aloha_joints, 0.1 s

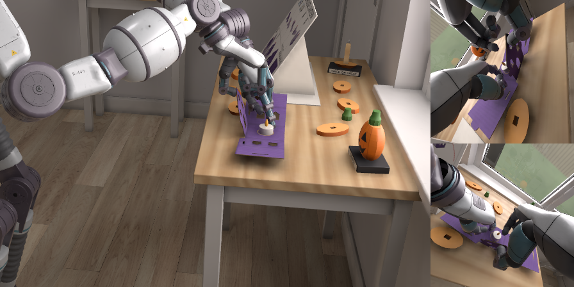R joints 42 12 -43 97 0 -82 46, 713 28 94, 5 0 -100, 100 -4 5, 21, tips 24 24 133, 27 77 135, 9 54 93. L joints 59 38 -67 86 50 -41 -4, 748 126 14, 15 8 -99, -67 74 -4, 0, tips 45 -95 117, 41 -136 150, 7 -50 80. Torso joints 538. Base. Camera 731 -1394 635, -6 90 -43, 100 9 5
[1.024, 0.671, -1.164, 1.506, 0.865, -0.717, -0.069, 0.00, 0.045, -0.095, 0.117, 0.041, -0.136, 0.150, 0.007, -0.050, 0.080, 0.741, 0.203, -0.744, 1.695, -0.008, -1.435, 0.799, 0.18, 0.024, 0.024, 0.133, 0.027, 0.077, 0.135, 0.009, 0.054, 0.093, 0.538, 0.000, 0.000, 0.000]

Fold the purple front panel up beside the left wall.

[1.034, 0.662, -1.176, 1.495, 0.861, -0.748, -0.073, 0.00, 0.045, -0.096, 0.117, 0.041, -0.126, 0.153, 0.007, -0.050, 0.081, 0.769, 0.191, -0.728, 1.663, 0.034, -1.456, 0.776, 0.16, 0.024, 0.024, 0.133, 0.027, 0.072, 0.135, 0.009, 0.055, 0.093, 0.538, 0.000, 0.000, 0.000]
